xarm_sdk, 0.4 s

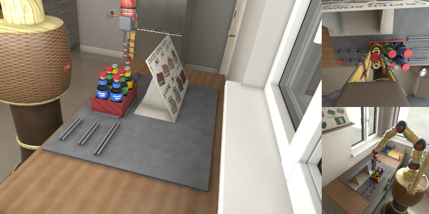R 490 5 238, 0 2 -100, -10 -100 -2, 31. Base. Camera 747 -1034 649, -7 85 -53, 99 14 9
arm.set_servo_cartesian([490.0, 4.9, 238.3, -179.1, -0.1, -5.5])
arm.set_gripper_position(197)
base.move(0.0, 0.0, 0.0)

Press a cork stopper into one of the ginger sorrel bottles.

arm.set_servo_cartesian([490.9, 2.0, 227.7, -179.6, -0.2, -5.5])
arm.set_gripper_position(1)
